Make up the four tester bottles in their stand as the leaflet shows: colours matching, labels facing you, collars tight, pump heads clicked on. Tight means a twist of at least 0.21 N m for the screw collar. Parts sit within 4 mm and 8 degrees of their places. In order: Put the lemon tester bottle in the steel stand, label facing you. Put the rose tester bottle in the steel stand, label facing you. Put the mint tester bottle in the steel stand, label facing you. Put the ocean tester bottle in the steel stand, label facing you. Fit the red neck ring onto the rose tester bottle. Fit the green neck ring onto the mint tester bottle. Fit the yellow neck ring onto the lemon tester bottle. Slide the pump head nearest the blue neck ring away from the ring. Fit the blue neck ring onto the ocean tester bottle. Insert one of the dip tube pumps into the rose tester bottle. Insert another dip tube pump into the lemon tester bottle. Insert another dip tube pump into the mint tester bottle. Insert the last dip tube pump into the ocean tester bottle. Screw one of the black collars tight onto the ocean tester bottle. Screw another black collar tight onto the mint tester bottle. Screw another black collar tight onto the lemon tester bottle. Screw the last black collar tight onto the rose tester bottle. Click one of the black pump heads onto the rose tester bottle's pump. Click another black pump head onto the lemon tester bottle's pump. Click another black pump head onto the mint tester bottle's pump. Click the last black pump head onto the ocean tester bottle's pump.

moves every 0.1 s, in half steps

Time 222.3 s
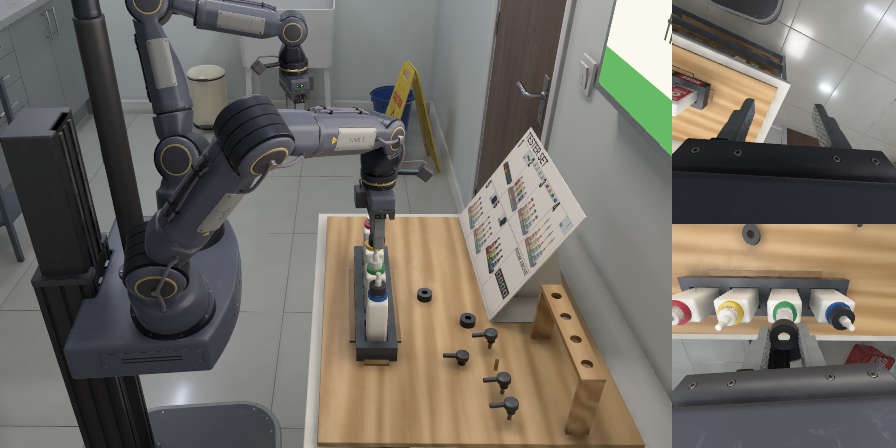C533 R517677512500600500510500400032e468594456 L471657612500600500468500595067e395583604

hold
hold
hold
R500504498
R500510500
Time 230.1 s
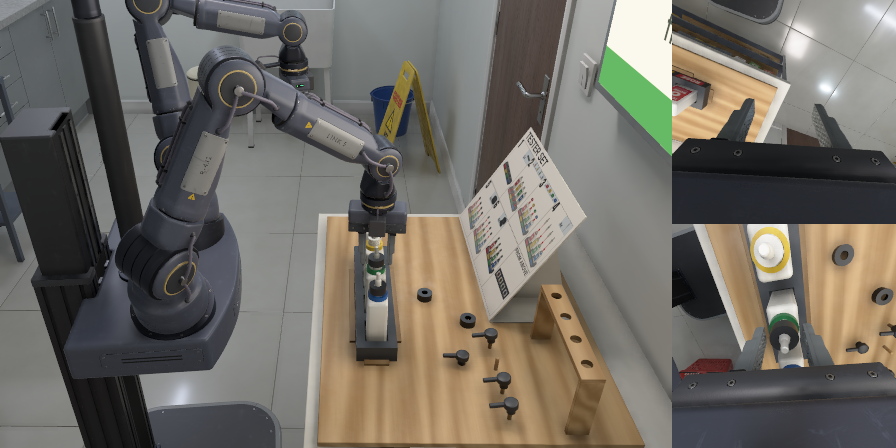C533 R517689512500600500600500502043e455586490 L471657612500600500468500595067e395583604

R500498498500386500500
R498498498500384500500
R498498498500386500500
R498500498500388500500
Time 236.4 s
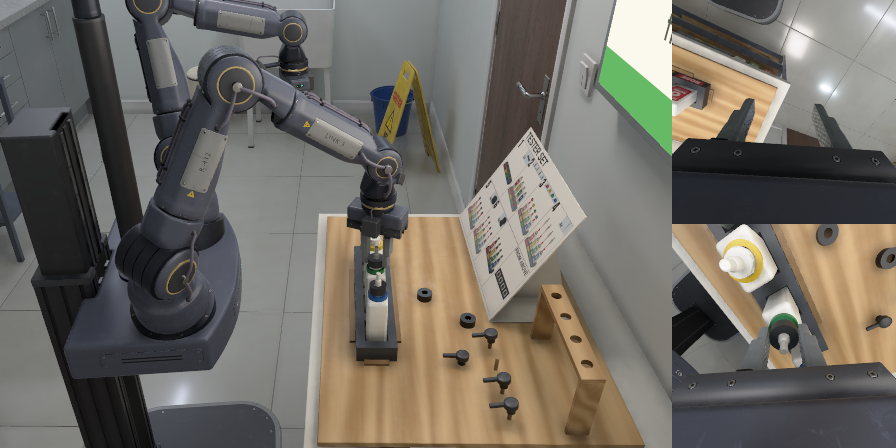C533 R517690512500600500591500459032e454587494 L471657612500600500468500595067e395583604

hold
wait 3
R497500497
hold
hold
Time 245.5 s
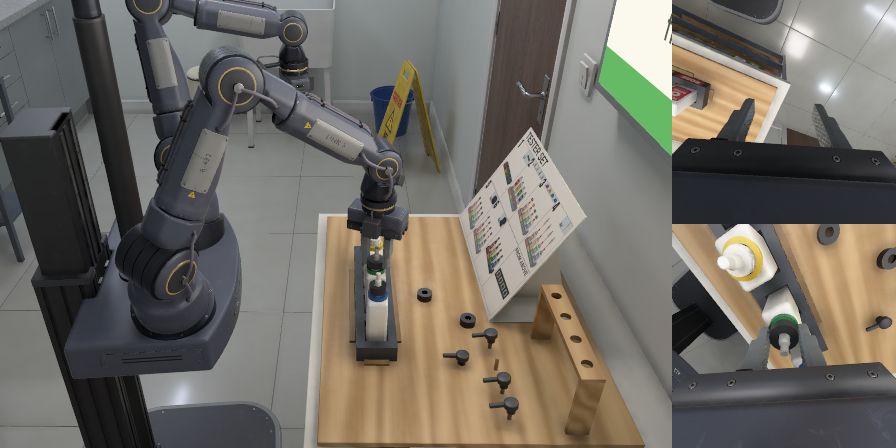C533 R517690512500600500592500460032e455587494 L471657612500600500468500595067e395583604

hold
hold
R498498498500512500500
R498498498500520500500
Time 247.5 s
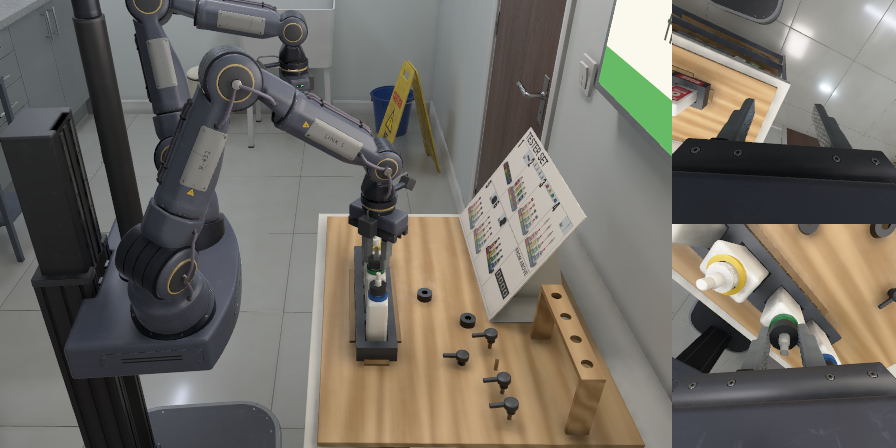C533 R517690512500600500577500436032e454587496 L471657612500600500468500595067e395583604

hold
hold
R498498498500502498512
hold
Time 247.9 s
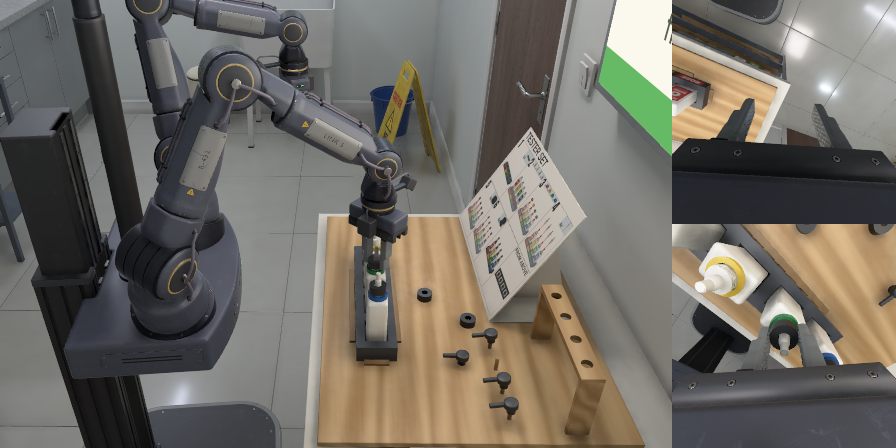C533 R517690512500600500576500435032e454587497 L471657612500600500468500595067e395583604

hold
hold
hold
hold
R498478498500494500500
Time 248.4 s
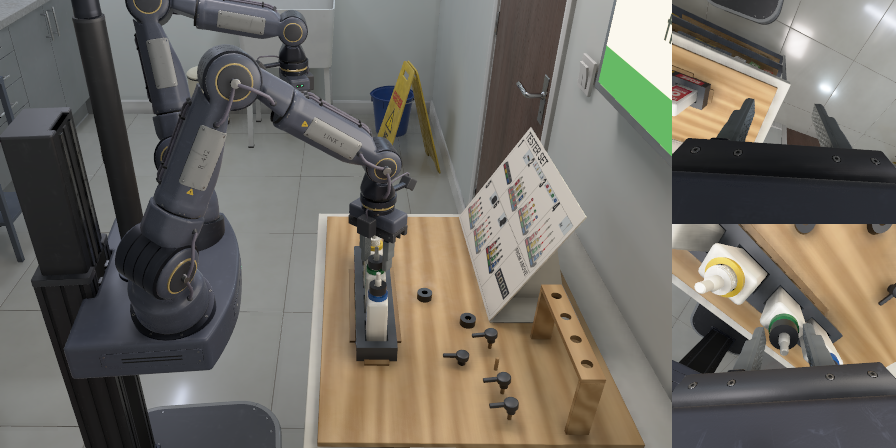C533 R517690512500600500575500434044e453587497 L471657612500600500468500595067e395583604

R500456498500482500500
R503444497500456500500
R509444496500432500500
R525452494500422500500
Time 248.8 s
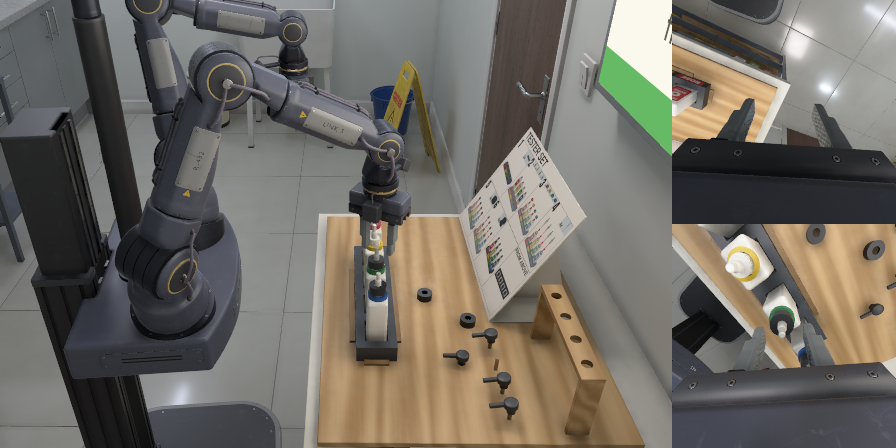C533 R518680512500600500591500459044e451585491 L471657612500600500468500595067e395583604

R541466493500420500503
R552490493500418500500
R554512492500420500500
R554526492500420500500
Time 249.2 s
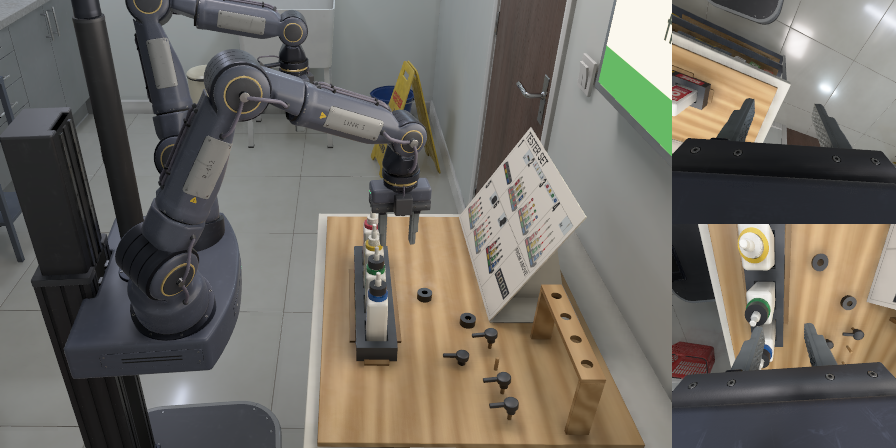C533 R528677510500600500599500517047e459588487 L471657612500600500468500595067e395583604

R550532493500420500500
R547538492500420500500
R545538492502420500500
R545540492502418500500
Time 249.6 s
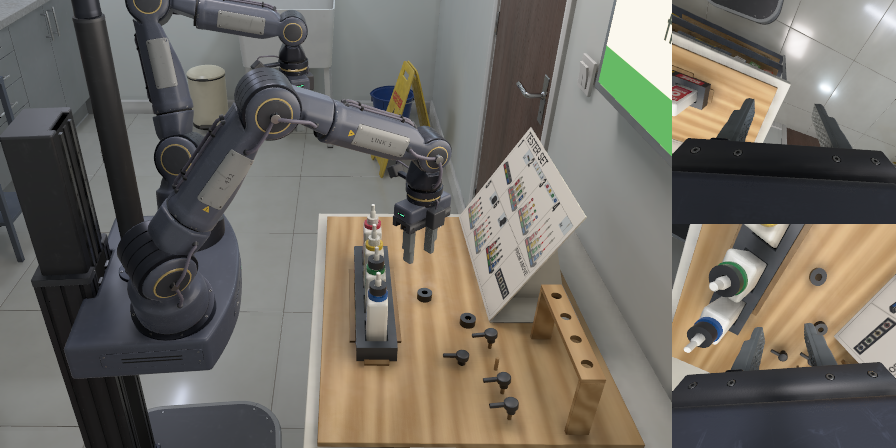C533 R539685509500600500573500569047e471595486 L471657612500600500468500595067e395583604

R544540495500418498500
R544542495500418498500
R543542493500420500500
R543542493500420500500
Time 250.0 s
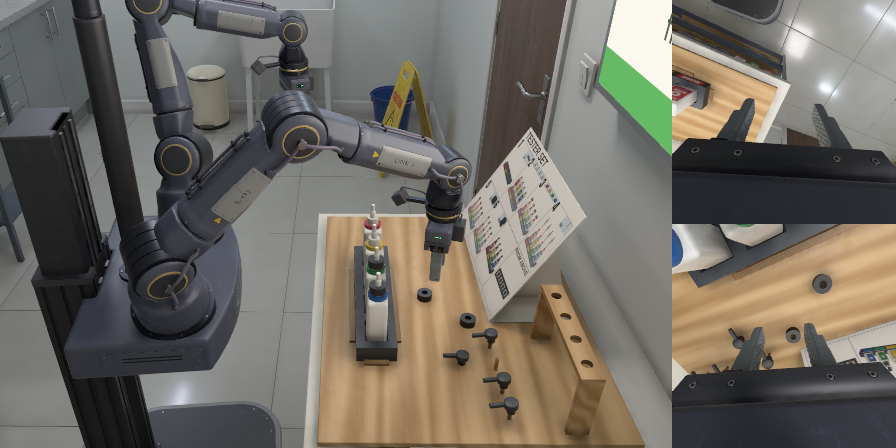C533 R549694508500600500522500598047e481604483 L471657612500600500468500595067e395583604

R543542493502418500500
R541544493502418498500
R540546493500418498500
R538546496500420498500
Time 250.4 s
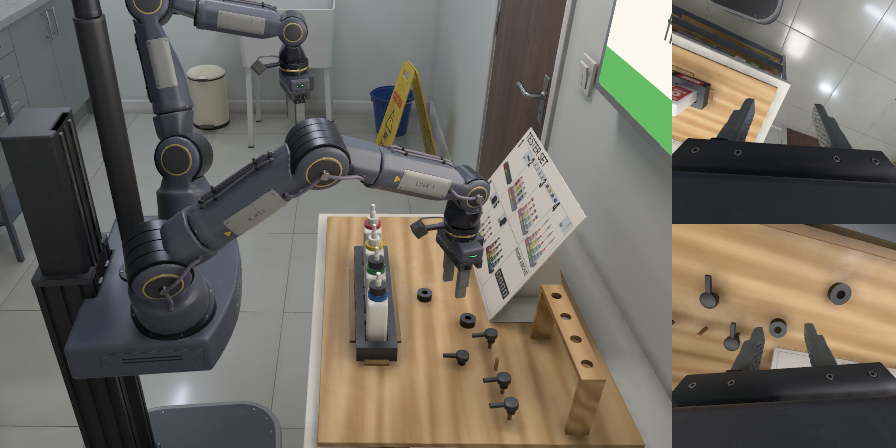C533 R558703507500600500464500593047e489615481 L471657612500600500468500595067e395583604

R538548494500418500500
R532550495500420500500
R526552496500422500500
R516540497500440498500
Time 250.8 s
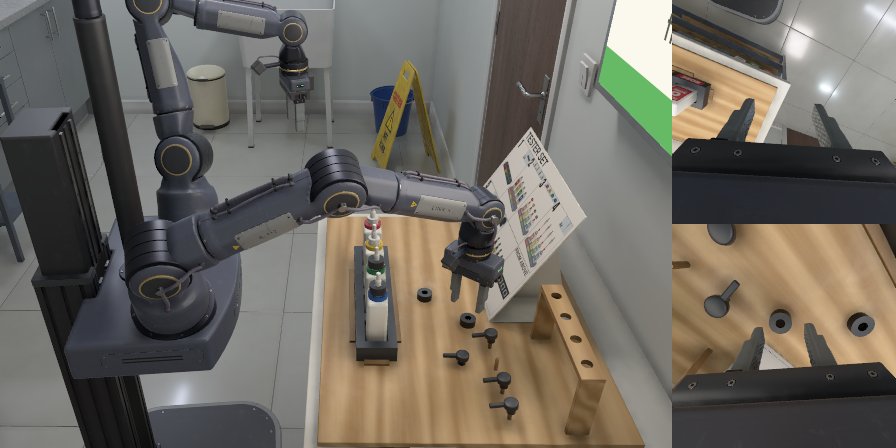C533 R565714507499600500418500557047e496628480 L471657612500600500468500595067e395583604

R505524497500464498500
R500510500502482498500
hold
R498498498500500500500
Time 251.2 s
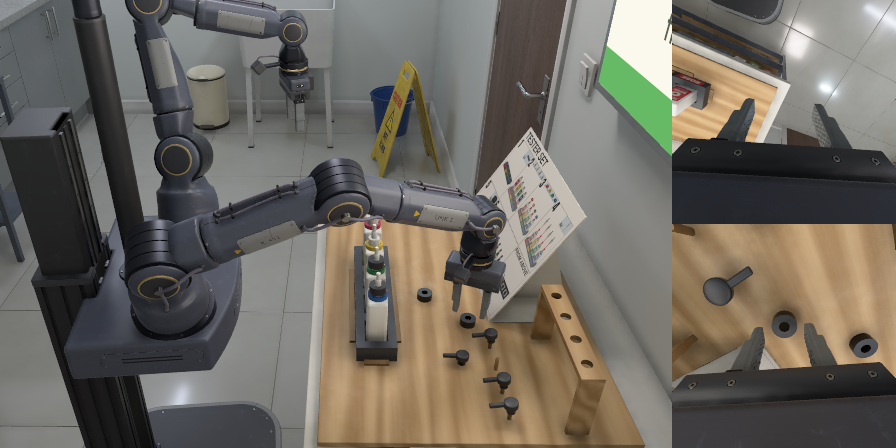C533 R566718506501600500409500542047e497630480 L471657612500600500468500595067e394583604

hold
hold
R497508497
R497518497
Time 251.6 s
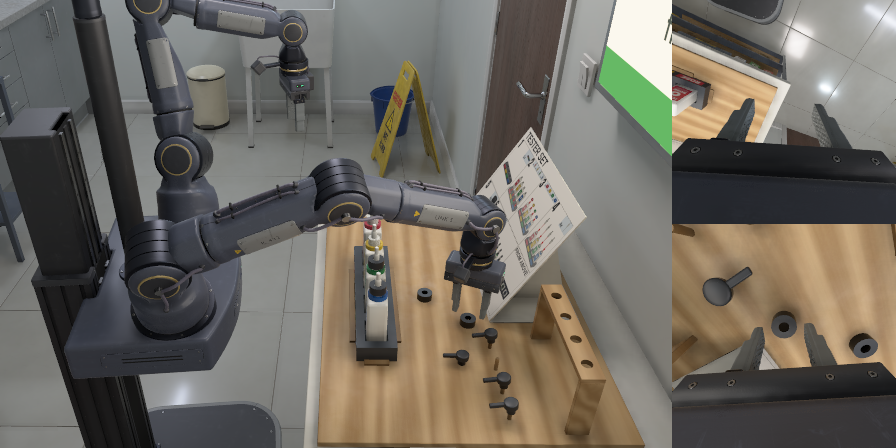C533 R566718506500600500409500542047e498631480 L471657612500600500468500595067e395583604

R497528497
R500528498500500500473
R500520498
R498510500
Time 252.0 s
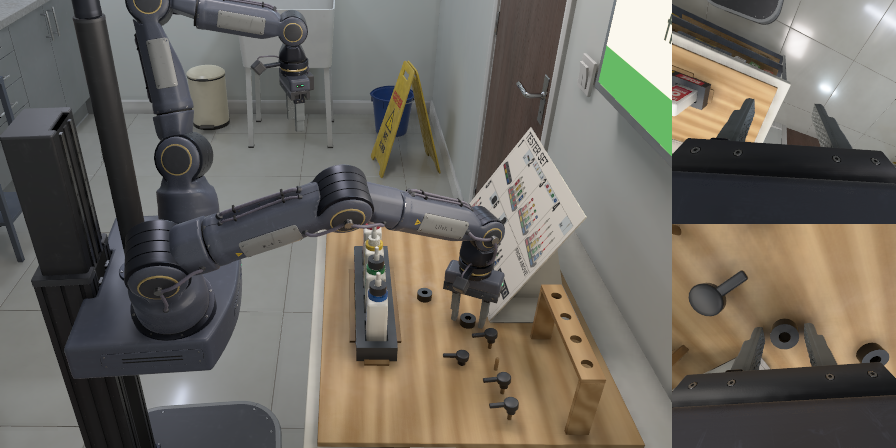C533 R566724506500600500409500542047e499634480 L471657612500600500468500595067e395583604

hold
hold
R498498498
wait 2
R498482500500492500500
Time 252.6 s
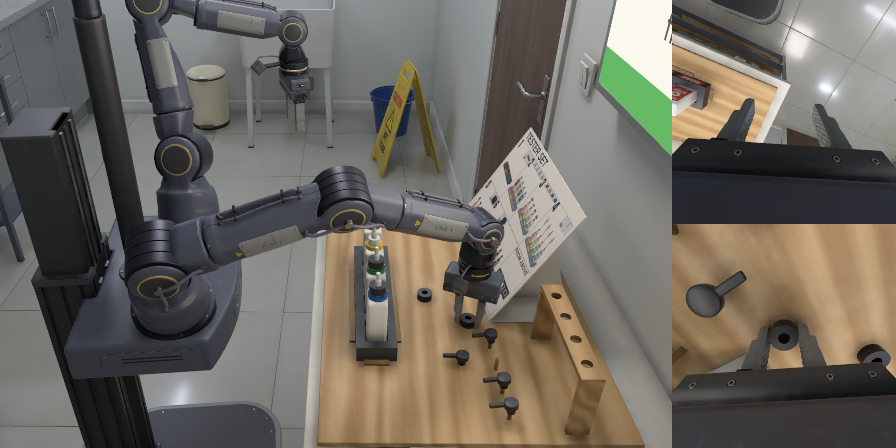C533 R566724506500600500409500542032e499634480 L471657612500600500468500595067e395583604

R494464501500482500500
R483438508500460500500
R468422515500436500500
R454416522500424500500
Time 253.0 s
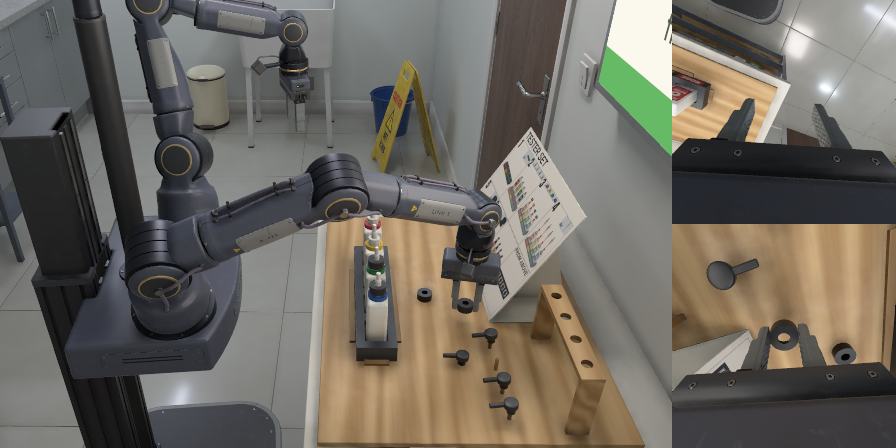C533 R563713508500600500401500515032e496625478 L471657612500600500468500595067e395583604

R445422528500422500500
R440428534500420500500
R434432535500420500500
R430434536500420502500
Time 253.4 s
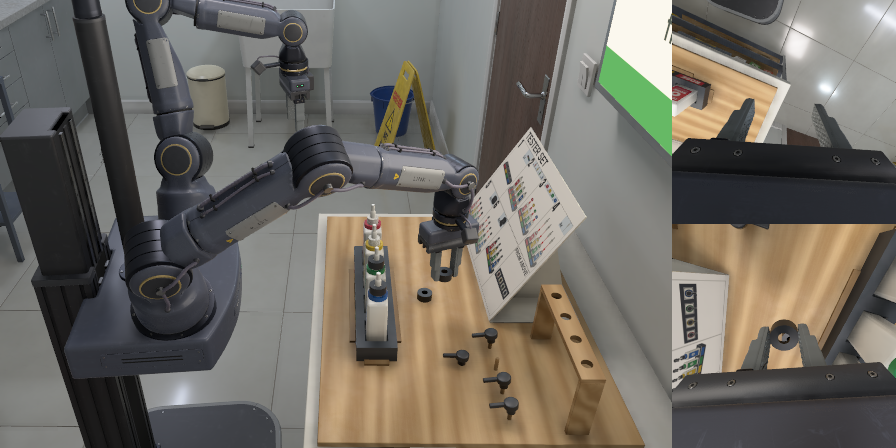C533 R551698514501600500409501458032e488612474 L471657612500600500468500595067e395583604

R428436536500420502500
R430440536500422502500
R428440538500420500500
R428442538500420500500
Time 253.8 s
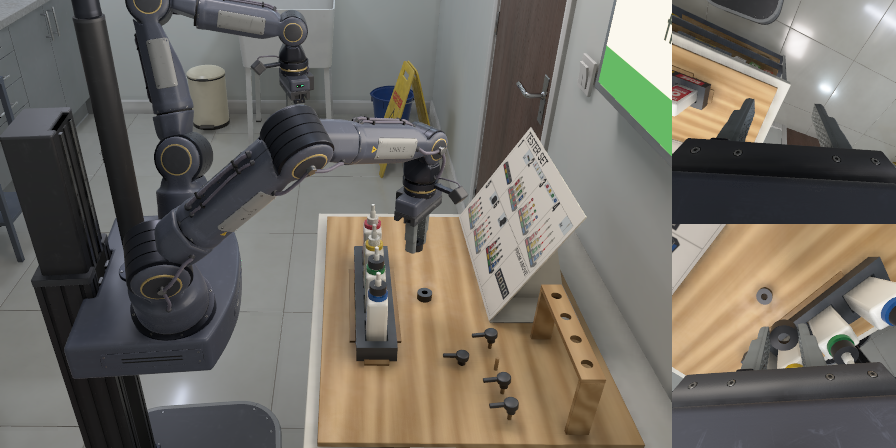C533 R536685522500600500448500415032e480603471 L471657612500600500468500595067e395583604

R428444538500422500500
R423450541500422502500
R426466538500426502500
R447492528500444500500
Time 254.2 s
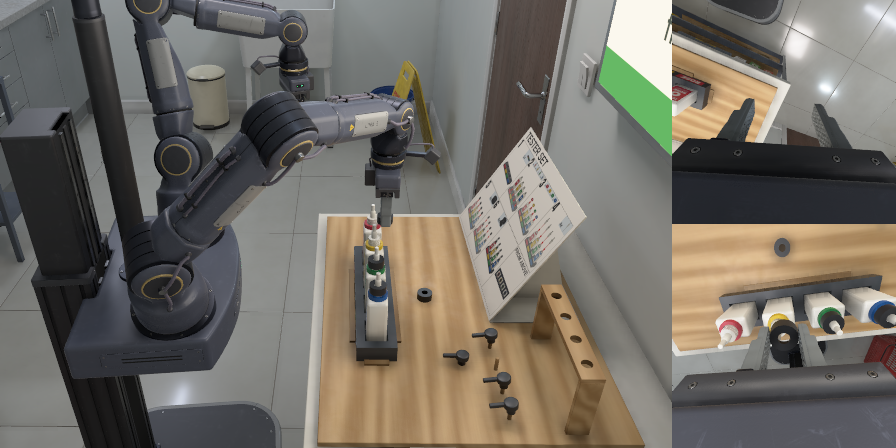C533 R520675531500600500502500400032e475598469 L471657612500600500468500595067e395583604

R472514512500466500500
R491516504
R498508498500496500500
hold
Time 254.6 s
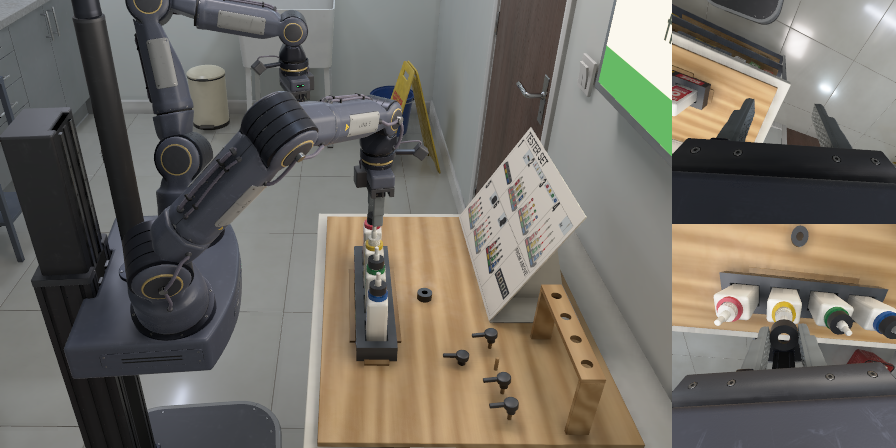C533 R517677533500600500518500402032e475598469 L471657612500600500468500595067e395583604

hold
R500502500503500493500
R502508500504500489500
R502520498502500489500
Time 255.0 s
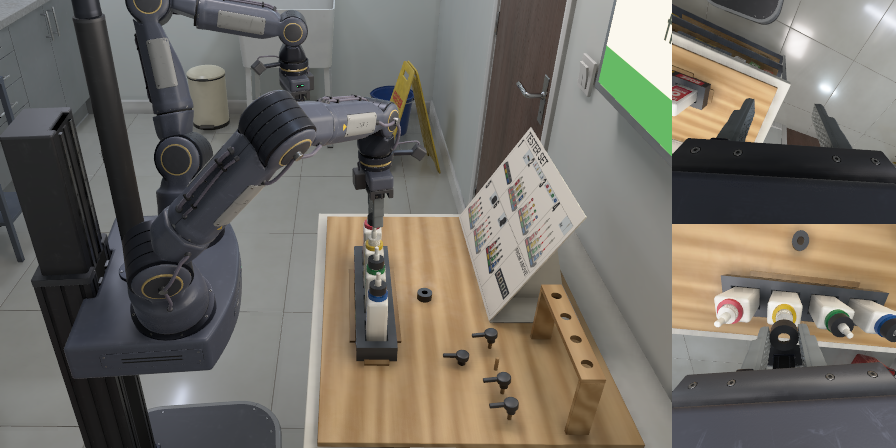C533 R517678533504600501518500402032e474597469 L471657612500600500468500595067e395583604

R500530498
R498534500
R498532500
R498526498
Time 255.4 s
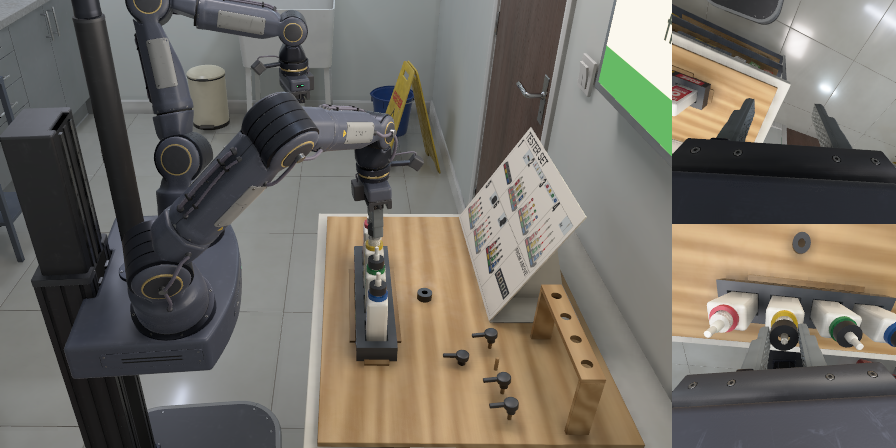C533 R517685533506600501518500402032e476598470 L471657612500600500468500595067e395583604

R498516498
R500510498
R498512498
hold
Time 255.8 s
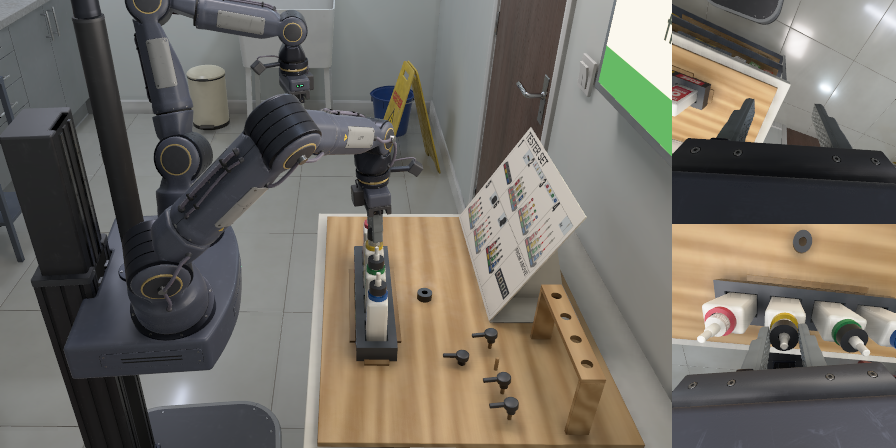C533 R517688533506600501518500402032e477599470 L471657612500600500468500595067e395583604

R500504498
hold
hold
R498500498500526500500
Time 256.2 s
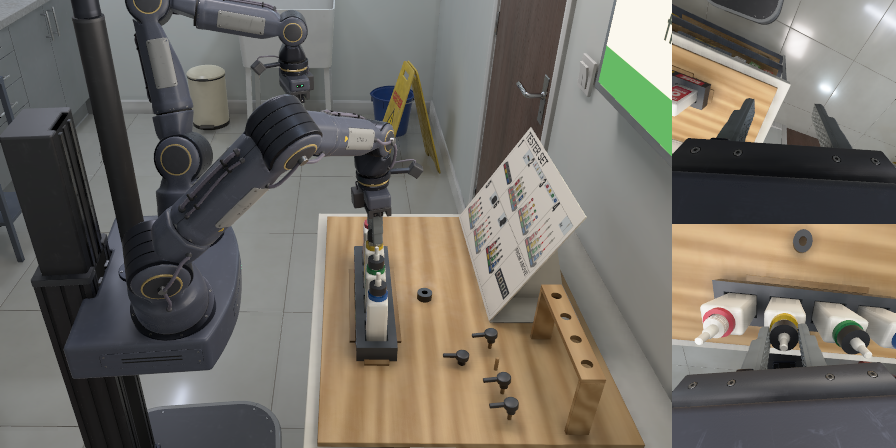C533 R517688533506600501516500401032e477599470 L471657612500600500468500595067e395583604

R498500498500556500500
R498500498500588500500
R497500497500610500500
R497500497500620500500
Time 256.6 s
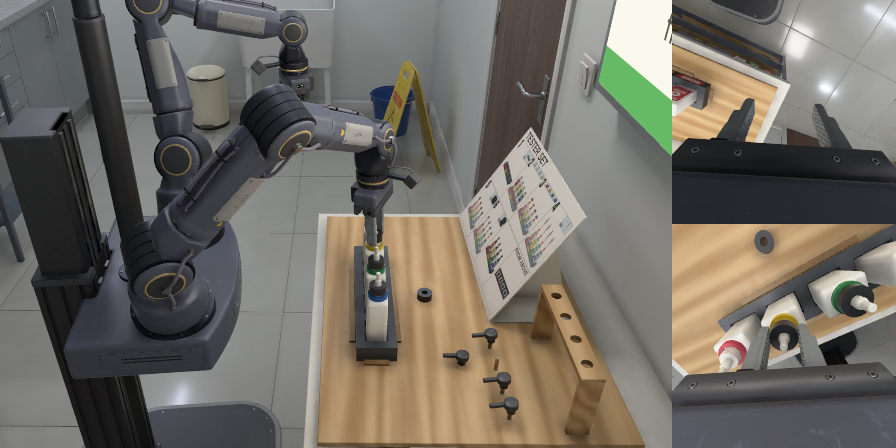C533 R517688533506600497451500413032e474597474 L471657612500600500468500595067e395583604

R498500498500618500500
R498500498500620500500
R498500498500620500500
R498500498500620500500
